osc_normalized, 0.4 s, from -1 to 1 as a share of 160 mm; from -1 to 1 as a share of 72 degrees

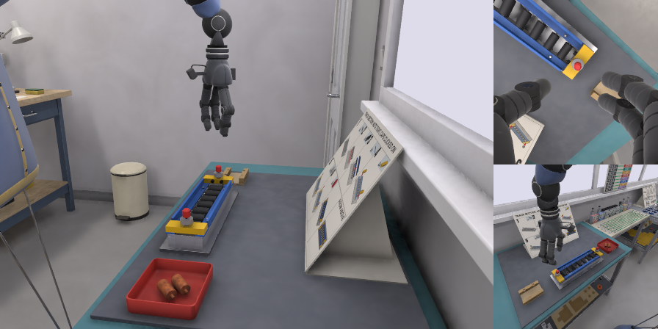R 674 117 220, 0 0 -100, -36 93 0, 60, tips 0 -42 177, 15 40 178, -15 40 178. Base. Camera 665 -941 442, 8 95 -30, 100 -8 1

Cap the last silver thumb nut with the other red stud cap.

done
